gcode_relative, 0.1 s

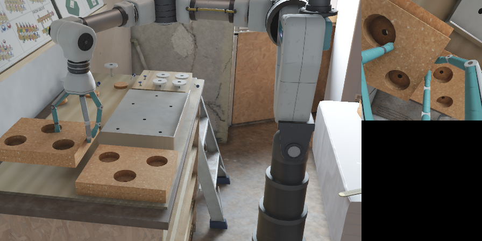R 599 22 94, 5 0 -100, -100 2 -5, 74, tips 0 -71 198, 18 25 196, -15 25 196. Base. Camera 167 1117 690, 12 -90 -43, -99 -14 1

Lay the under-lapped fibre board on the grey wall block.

G91 G1 X-14.4 Y-15.3 Z3.9 A0.0 B0.0 C0.0 S59.4
M100 (index) 1.4 -0.1 0.1
M100 (middle) -1.0 -0.6 0.0
